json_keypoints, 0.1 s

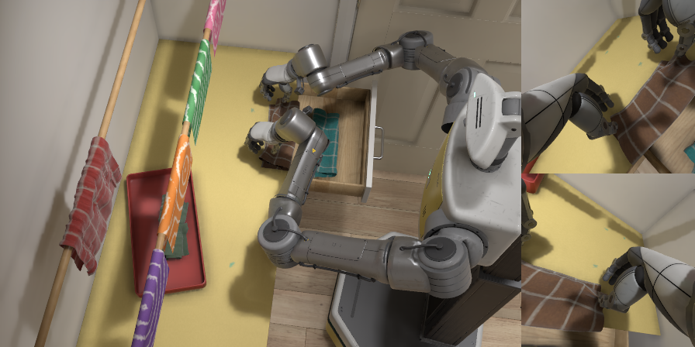R 602 -349 820, -8 1 -100, 99 -10 -8, 30, tips 15 28 134, 25 74 135, 7 74 136, -11 75 131. L 584 -164 823, -7 2 -100, -98 20 7, 30, tips 15 -27 134, 25 -74 136, 6 -74 135, -12 -74 132. Base. Camera 345 764 2441, 13 -46 -88, -96 -27 0
{"right": {"points": [610.8, -350.7, 940.1, 576.7, -346.8, 822.4, 626.5, -352.0, 818.5], "thumb": [14.8, 27.6, 133.8], "index": [24.5, 73.8, 135.2], "middle": [6.5, 74.2, 135.5], "ring": [-11.3, 74.5, 130.9]}, "left": {"points": [592.3, -166.2, 942.5, 559.3, -158.7, 824.7, 608.6, -169.0, 821.0], "thumb": [14.7, -27.1, 133.9], "index": [24.9, -73.7, 135.6], "middle": [6.2, -73.7, 135.1], "ring": [-11.5, -74.2, 131.5]}, "base": [0.0, 0.0, 0.000]}

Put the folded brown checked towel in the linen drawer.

{"right": {"points": [606.9, -350.5, 940.5, 573.7, -346.8, 822.4, 624.7, -352.4, 819.1], "thumb": [14.5, 25.6, 133.8], "index": [24.5, 75.7, 135.2], "middle": [6.5, 76.2, 135.6], "ring": [-11.3, 76.6, 130.9]}, "left": {"points": [588.4, -165.9, 943.1, 556.4, -158.7, 824.9, 606.7, -169.2, 821.8], "thumb": [14.0, -25.7, 133.9], "index": [24.9, -75.6, 135.6], "middle": [6.2, -75.6, 135.1], "ring": [-11.5, -76.2, 131.5]}, "base": [-0.2, 0.0, 0.000]}
